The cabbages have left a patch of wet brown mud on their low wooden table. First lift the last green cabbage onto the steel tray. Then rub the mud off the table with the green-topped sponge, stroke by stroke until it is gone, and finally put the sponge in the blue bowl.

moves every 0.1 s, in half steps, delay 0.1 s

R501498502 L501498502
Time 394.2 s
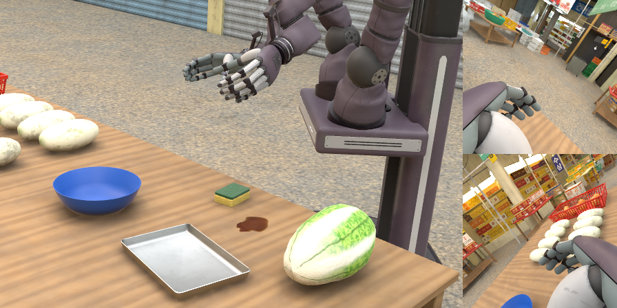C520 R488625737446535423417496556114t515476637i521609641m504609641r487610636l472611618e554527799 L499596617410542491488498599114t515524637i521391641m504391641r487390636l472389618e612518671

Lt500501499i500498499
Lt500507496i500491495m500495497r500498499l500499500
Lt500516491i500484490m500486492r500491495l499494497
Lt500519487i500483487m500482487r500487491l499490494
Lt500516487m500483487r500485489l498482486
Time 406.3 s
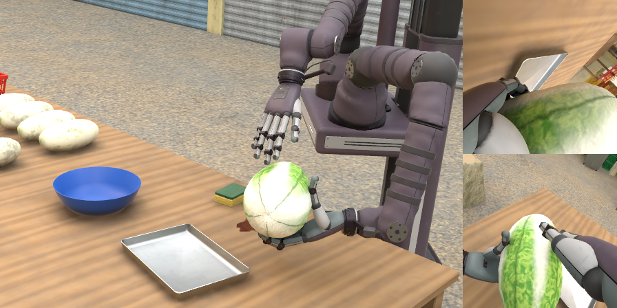C520 R543637625523597500445513418028t561618583i528658612m508665622r482661611l460633600e590549721 L535662592418442502558418501114t517549619i521370625m503367624r487366619l469365599e617586609

R432482603499522510500 L393496524503458501500t499500500l500502502
R434488607499522513500 L391498525503458501500t499500501i500506502m501524504l500502503
R434492607499522513500 L390498523504458499500t498500501i500505502l500501502
R436498606499522513500 L392502522506458501500t497499501
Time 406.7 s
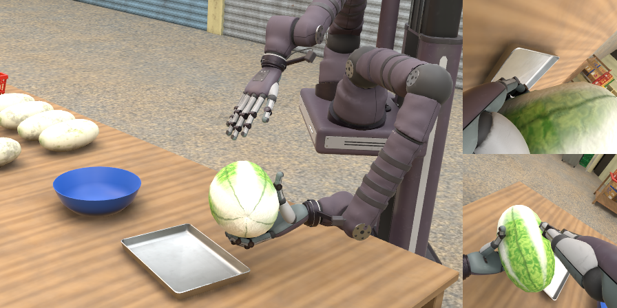C520 R530633642516599496433508426032t561618583i527659610m504670617r482661611l460633600e591540729 L516663595421442480555418516114t517549620i521370625m504367624r488366619l469366600e614594607

R436504606501522512500 L398510520504462499500t497500500i499504501e456598496
R436508606501520512500 L408522521505466497500t498500499i499504501e452600501
R436512606499520510500 L429532516507476496500t495500499i499503501m500523503l501499499
R436516606498520511500 L448534513507484496500r500508503
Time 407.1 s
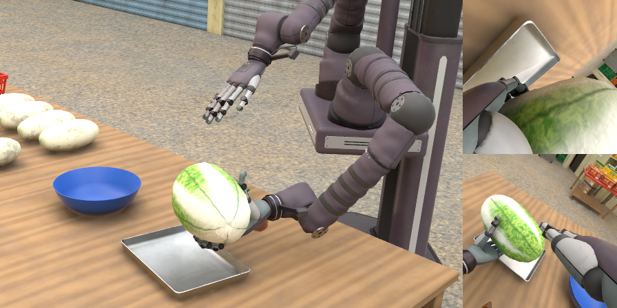C520 R518633661508599494423502436032t561618583i527659610m504670617r482661611l460633600e593534735 L498668597427445460548417528114t516548620i521369624m504367624r488367619l468367601e607611606

R438520604498520511500 L468526507505490497500t497499500i499502501m501522504
R437522603501520512500 L481516503m501523504
R439524599499520510500 L490504499503498501500i499502501l501502502
R443524594499518510500 Lt500500501i499501501
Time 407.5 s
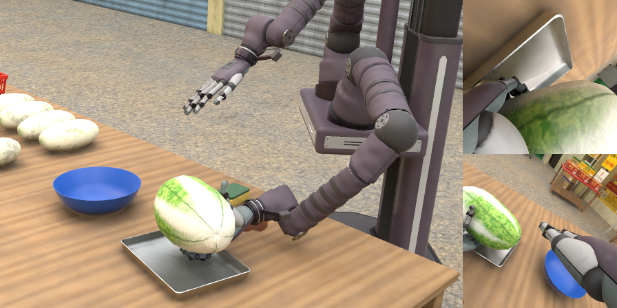C520 R505637680501600492416496446032t561618583i527659610m504670617r482661611l460633600e591532739 L492675599428449453542414530114t514548619i521369624m504366624r487365618l469365598e600620607

R451522578498514508500 Lt501500501l501503503
R464516558500510507500 Lt501500500m500522503
R481508532501506504500 Lt498500500i500501500l501502502
Li500500499r500509504l501502502
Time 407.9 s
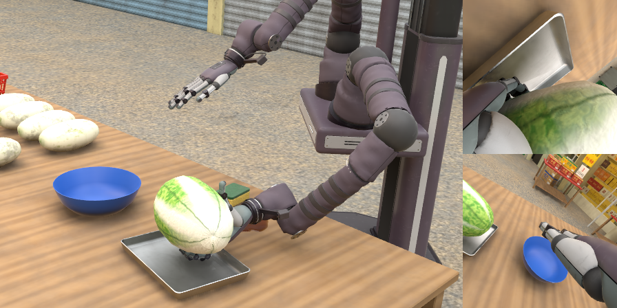C520 R495642695494599491411491455032t561618583i527659610m504670617r482661611l460633600e586531740 L491675598427451452540413529114t516548620i521369625m504367624r488366619l469367600e600619607

Lt499500500m500521503
Lt500500499i500499500m500520502l501502502
Li500499500r500508504
R502498506 Lt498500499i500499500
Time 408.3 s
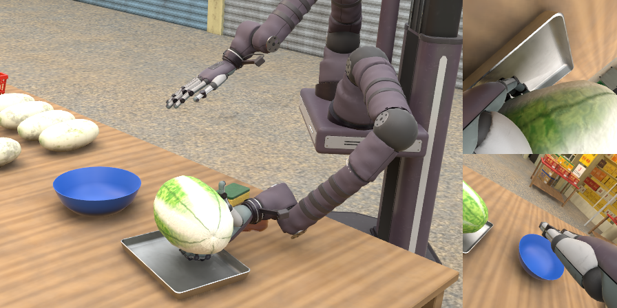C520 R495642696494599492411491455032t561618583i527659610m504670617r482661611l460633600e586532740 L491675598427451452540413529114t515548620i521368624m504367624r487366619l469368601e600619607

R493500529499504503500 L498496501504500502500t498499500m500519502
R484502554498510504500 L495494503507500496500
R471506587497514507500 L492492503514500488500t500499500
R466508607498518508500 L491490504517500482500t499499501
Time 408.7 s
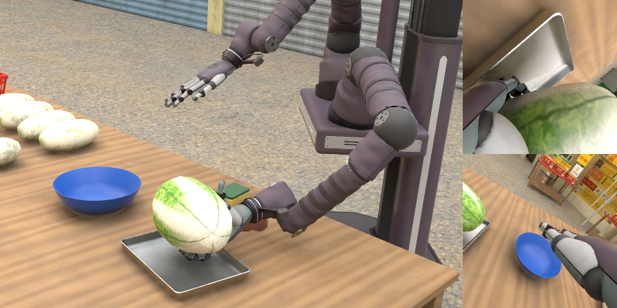C520 R493642700492599492410489458032t561618583i527659610m504670617r482661611l460633600e585531741 L490675598426453451538412527114t515548619i521367624m504367624r487366619l469367600e599618607

R463508621499518510500 L491490504520500479500m500519502
R463508621499520510500 L491488504518500481500
R462508622498520511500 L488488501517500482500t500499501m500519502r500509505
R462510622498520511500 L489488498515500483500
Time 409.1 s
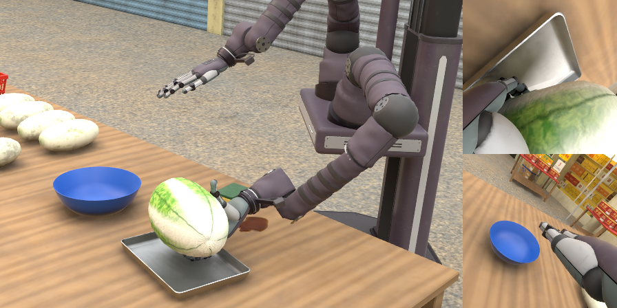C520 R486644721486599492407484468032t561618583i527659610m504670617r482661611l460633600e580528747 L488676598421469447525405518114t515548620i521367624m504366623r488365618l469367601e598609606

R460510623499518510500 L487488494514500486500r500510505
R462510619499518510500 L487490494514500486500
R470508599498516508500 L487496499513502487500l500498499e450428507
R477506578499512506500 L490494499511500491500t500501500l500498498e416400518
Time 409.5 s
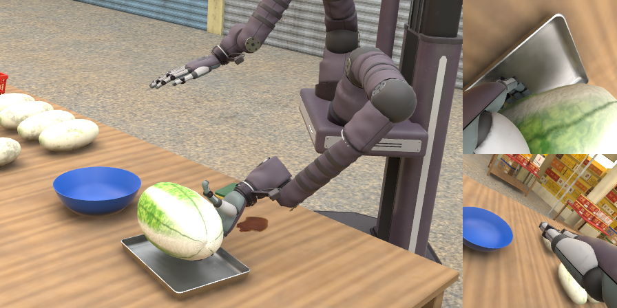C520 R478646743478597493405478480032t561618583i527659610m504670617r482661611l460633600e571527755 L486677597418484445513401510114t515548620i521367624m504368622r488366619l469369603e595600606

R480506564499510506500 L492506503509500492500m500512503l500498498e376380538
R480506559499510506500 L498508494509498492500m500498501r500495498e357374563
R477506571500512507500 L499502491508498490500m499495500r500492496e351380583
R473506586500514507500 L499498488508496487500m499492500r500493497e378404584
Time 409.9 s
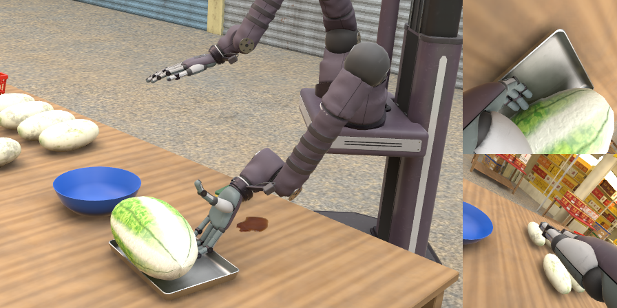C520 R474647756474596494404474487032t561618583i527659610m504670617r482661611l460633600e565527761 L484677598416492446506400505114t515548621i521367624m505384626r488374623l469367601e576580612

R469508600498516508500 L501498490510496483500m499492499r500494496e416426573
R465508610498518508500 L502500492514498478500m499492499r500495497e451444557
R463508617499518510500 L501502494516498477500m499491497r500496497e473454542
R461508618498518511500 L503504498517498474500m500491497r500499499
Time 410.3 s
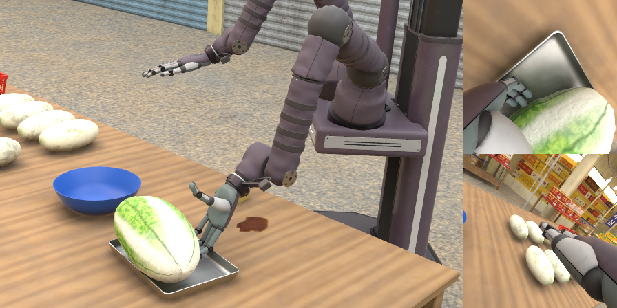C520 R468649773470595496405469496032t561618583i527659610m504670617r482661611l460633600e558528767 L483678595417503445498400498114t515548621i521367624m504374626r487365619l469366600e558565625

R466508607498518511500 L503506501518500473500t499501499m500491496r500501501e491468526
R473506586498514508500 L504508502520500472500m500491495r500502501
R482504556501510504500 L504510502518500473500t500501499e490478521
R491500530 L503510501515500476500m500493495e491486516
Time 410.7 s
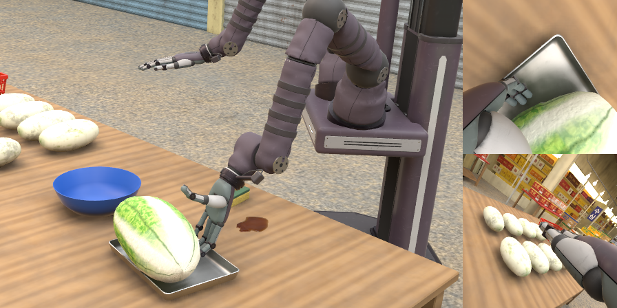C520 R461650792464593499407464507032t561618583i527659610m504670617r482661611l460633600e550531776 L482679594419520445483402489114t515548621i521367624m504368625r487365618l469366600e556558631

L504508502511500481500e492492510
R502498503 Le498498504
Lm501494496
hold
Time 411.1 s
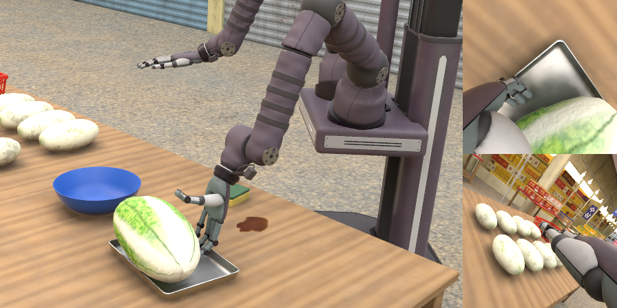C520 R460651796463593500407463509032t561618583i527659610m504670617r482661611l460633600e548532777 L481680594422533447473406482114t515548620i521367624m503367624r487366618l469366600e555556633

hold
L528488517t500498502i500505504m500501502r500505504l501505505e503480512
L547468531502502496500t500489510i500512510m500511510r500512510l502512511e513456527
L562440543504504495500i500512509m500511509l502512510e532428541
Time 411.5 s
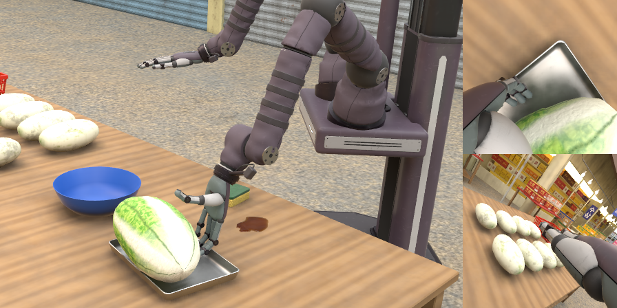C520 R460651796463593500407463509032t561618583i527659610m504670617r482661611l460633600e548532777 L482680594422533447472406481114t515548621i521368625m504368624r487367619l469367601e556555633

L563414544504506492500t500492506i500512509m500513509r500511509l501511509e558414543
L561398544507510488500t500496503i500512508m500513508r500512508l501511508
L554394545509514484500t500497502i500512507m500512507r500512507l501511507
L540410560512518478500t500495503i500506503m500510504r500506503l501508505
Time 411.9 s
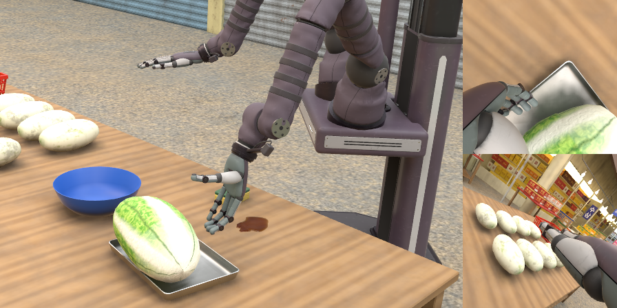C520 R460651796463593500407463509032t561618583i527659610m504670617r482661611l460633600e548532777 L493667602422539451468408479114t515536631i521384637m504383637r488382632l471383614e566541640

L526432579513524472500t500491505i500505501r500506501
L511464596515528468500t500490505
L501488605515530468500t500492504m500501500
L496504609512530468500t500495502i500502500m500502500e487502502
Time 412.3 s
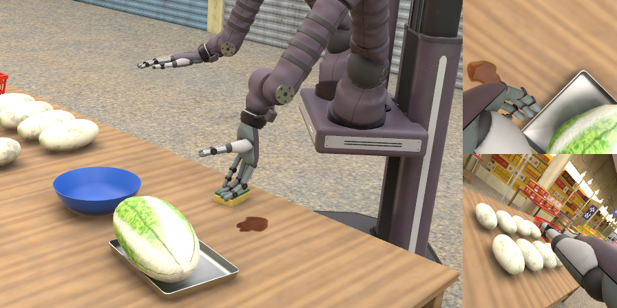C520 R460651796463593500407463509032t561618583i527659610m504670617r482661611l460633600e548532777 L499655618425557466448418478114t515526637i521393641m504393641r488392636l472391619e581531645

L498510608509530467500t500489504i500507501m500504500
L501514605507528467500t500499501i501500500m499500500
L504516603504528466500m500499500
L508518601501530466500i500496499m500498500
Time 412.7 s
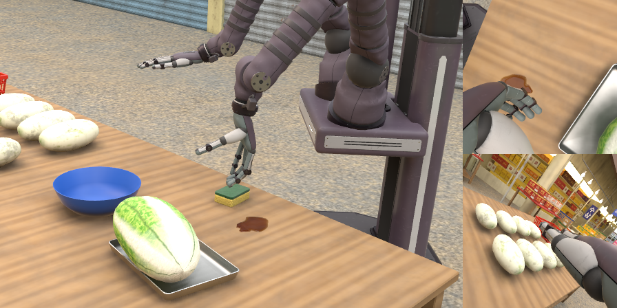C520 R460651796463593500407463509032t561618583i527659610m504670617r482661611l460633600e548532777 L499657636432571482431430483107t515518640i521397641m504396640r488393636l472391619e577532645

L510520597497530466500
L510520594494530466500
L514522592490528468500
L516524588487528470500
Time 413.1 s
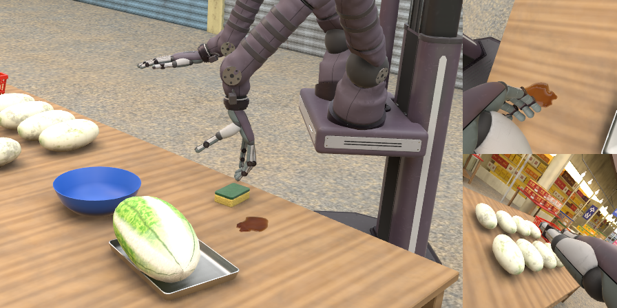C520 R460651796463593500407463509032t561618583i527659610m504670617r482661611l460633600e548532777 L501662654447584492415447499114t515522638i521393640m504394640r488393636l472391619e567536646

L518526584484528470500
L517526580481530472500
L518530577479530473500
L519532574476528475500
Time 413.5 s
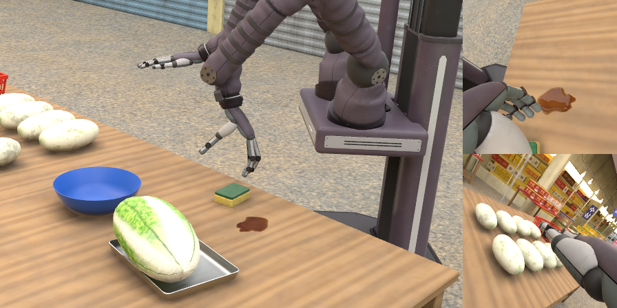C520 R460651796463593500407463509032t561618583i527659610m504670617r482661611l460633600e548532777 L505667670463592492409465519114t515522638i521393640m504394640r488393636l472391619e553541650

L516536571474528476500
L517538568473528477500
L519540567472528480500
L519540564471526481500
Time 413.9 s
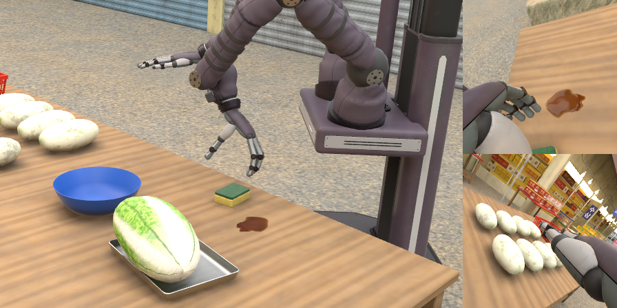C520 R460651796463593500407463509032t561618583i527659610m504670617r482661611l460633600e548532777 L509674682475595483410484540114t515522638i521393640m504394640r488393636l472391619e536550661

L517538561472526483500
L515532550477522487500
L511524538482518491500
L507514522489510495500
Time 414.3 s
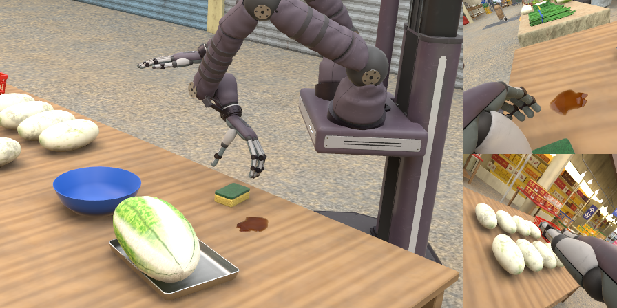C520 R460651796463593500407463509032t561618583i527659610m504670617r482661611l460633600e548532777 L512681693482594470417502556114t515522638i521393640m504394640r488393636l472391619e524560677

hold
hold
hold
hold
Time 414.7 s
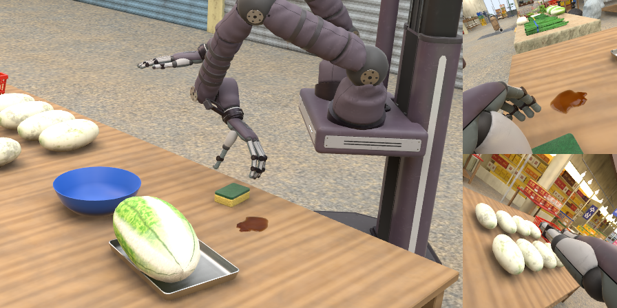C520 R460651796463593500407463509032t561618583i527659610m504670617r482661611l460633600e548532777 L513683695482592466420506559114t515522638i521393640m504394640r488393636l472391619e521564682

L501526494t500494501i500506500m500505500r500505500l500503501
L502554492t500485501i500513500m500512500r500513500l500511501
L501574490t500485501i500513500m500512500r500513500l500514501
L500574493t500487500i500513500m500512500r500513500l500511500
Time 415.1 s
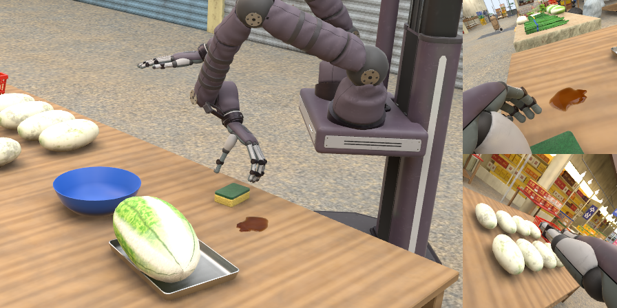C520 R460651796463593500407463509032t561618583i527659610m504670617r482661611l460633600e548532777 L513687694482592466420506559100t515515640i521400640m504399640r488399636l472397621e519567682

L501562494t500488500i500513500m500512500r500512500l500511500
L502548496t500488500i500512500m500512500r500512500l500511500
L502530499t500491500i500511500m500512500r500511500l500511500
L502516499t500497500i500502500m500501500r500505500l500505500
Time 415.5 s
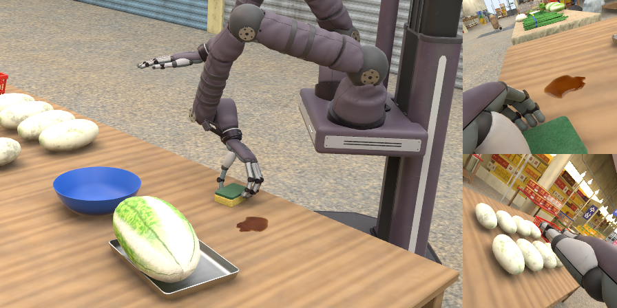C520 R460651796463593500407463509032t561618583i527659610m504670617r482661611l460633600e548532777 L513699693482592466420506559066t515498640i521417640m504416641r488416636l472413621e516576684

L502508499t500484499i500508499m500502499r500503500l500503500
Lt501469496i499515497m500506498r500503500l500502500
Lt502462492i499520495m500510497l500503500
Lt501468492i499518496m500510498r500505500l500504500
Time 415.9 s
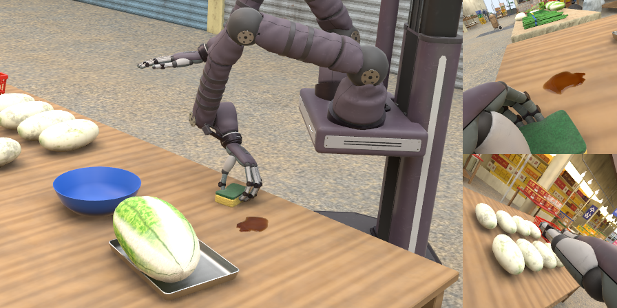C520 R460651796463593500407463509032t561618583i527659610m504670617r482661611l460633600e548532777 L513701693482592466420506559048t516485639i521425640m504421640r488422636l472420621e515578685

Lt500480495i500513497m500508499r500506500l500505500
Lt499489497i500513498m500509499r500509500l500507500
Lt499496499i500509499m500507500r500511500l500509500
Lt499498500i500508500r500511500l500509500
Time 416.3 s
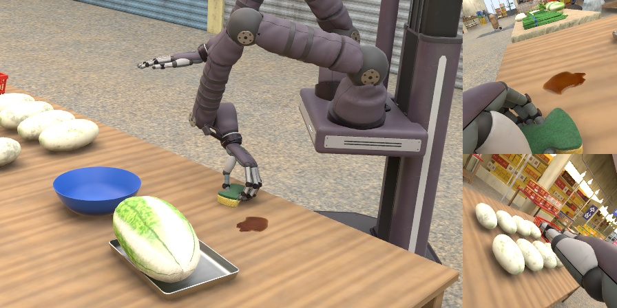C520 R460651796463593500407463509032t561618583i527659610m504670617r482661611l460633600e548532777 L513702693483593466420507559026t517471637i520432639m504429639r488426636l472425621e515578685

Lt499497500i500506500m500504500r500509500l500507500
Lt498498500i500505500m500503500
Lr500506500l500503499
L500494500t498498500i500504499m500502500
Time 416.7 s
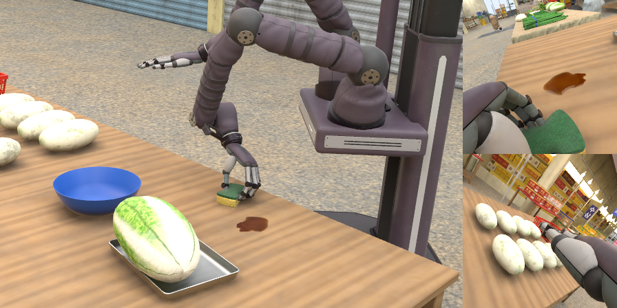C520 R460651796463593500407463509032t561618583i527659610m504670617r482661611l460633600e548532777 L513701693483593466420507559032t517479639i520433640m504432640r487433636l472434621e515578685

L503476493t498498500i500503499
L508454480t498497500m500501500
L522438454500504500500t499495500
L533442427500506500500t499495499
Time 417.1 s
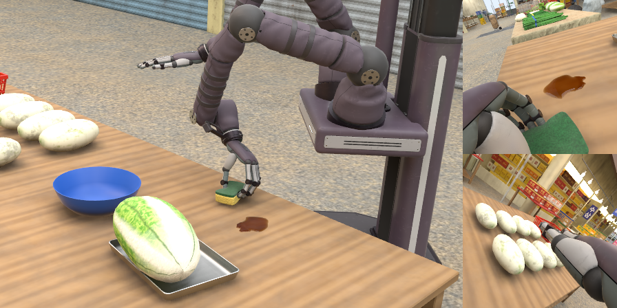C520 R460651796463593500407463509032t561618583i527659610m504670617r482661611l460633600e548532777 L514698692482593466420506560039t516485640i520432640m504432640r487436637l472435620e516574683

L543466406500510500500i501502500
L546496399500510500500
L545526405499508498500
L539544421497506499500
